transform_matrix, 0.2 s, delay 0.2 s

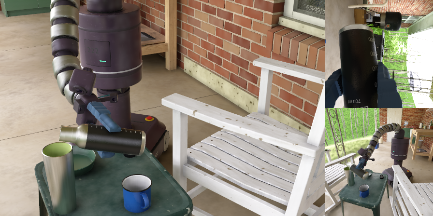R 826 401 681, 62 78 -10, -12 21 97, 70. Camera 1765 875 1233, -85 -30 -42, -33 95 -1
matrix: -0.777 -0.117 0.619 0.826 0.589 0.213 0.779 0.401 -0.223 0.970 -0.096 0.681; gripper: 0.070

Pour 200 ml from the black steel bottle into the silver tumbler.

matrix: -0.786 -0.070 0.614 0.826 0.605 0.113 0.788 0.400 -0.124 0.991 -0.047 0.688; gripper: 0.061
